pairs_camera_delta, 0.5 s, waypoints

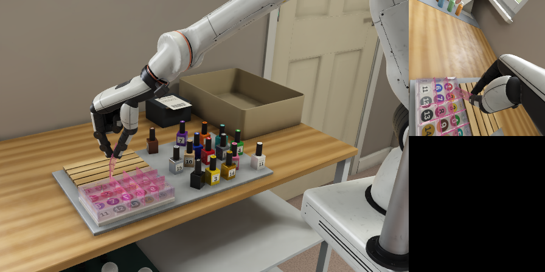R -215 34 1014, -12 89 44, -99 -15 4, 0, tips 22 58 176, 24 76 178, 9 64 89, -15 61 80, -31 59 72. Camera 593, 4 -90 -43

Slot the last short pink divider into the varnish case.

position x=-8 y=+38 z=-68 rotation rx=+1.3 ry=-29.6 rz=-14.3 thumb thumb_x=+3 thumb_y=+16 thumb_z=-5 index index_x=+2 index_y=-17 index_z=-7 middle middle_x=+0 middle_y=+0 middle_z=+0 ring ring_x=+0 ring_y=+0 ring_z=+0 little little_x=+1 little_y=-1 little_z=+0
